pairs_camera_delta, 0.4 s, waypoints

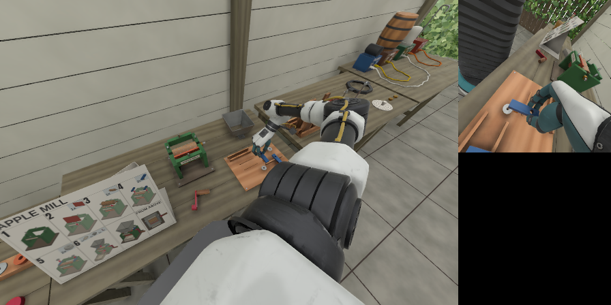R 165 5 812, 6 69 72, -88 38 -28, 13, tips 15 31 125, 24 58 126, 6 59 125, -10 42 56, -22 41 51. Base. Head -50 51. Camera 1495, 1 -62 -79

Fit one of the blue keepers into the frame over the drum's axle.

position x=-138 y=-42 z=-46 rotation rx=-1.8 ry=+0.7 rz=+2.4 grip=-13 thumb thumb_x=+3 thumb_y=+25 thumb_z=-9 index index_x=-3 index_y=-14 index_z=-6 middle middle_x=+0 middle_y=-9 middle_z=-4 ring ring_x=+0 ring_y=+0 ring_z=+0 little little_x=+1 little_y=-1 little_z=+1 | base forward=+0 left=+0 turn_left=+0.0 | head pan=+0.1 tilt=+0.0
